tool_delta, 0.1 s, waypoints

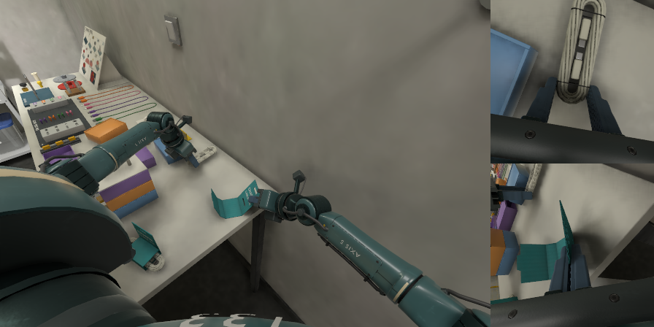R 25 517 427, -59 55 59, 76 62 18, 1. L -197 538 626, 23 93 27, 75 0 -66, 40. Base. Head 31 41. Camera 565, 0 66 75, 100 0 0

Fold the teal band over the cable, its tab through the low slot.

R498503501499500499499 L506503487496500508493 B499500500 E496499
